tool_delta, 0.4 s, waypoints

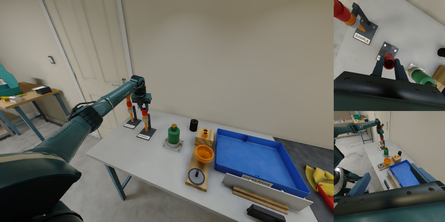R 462 81 49, -53 48 70, 68 -26 68, 110. L -148 388 645, 3 96 27, 99 1 -12, 28. Base. Head 26 32. Camera 599, 0 53 85, 100 0 0

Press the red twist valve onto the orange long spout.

R500500500 L500500501500500500518
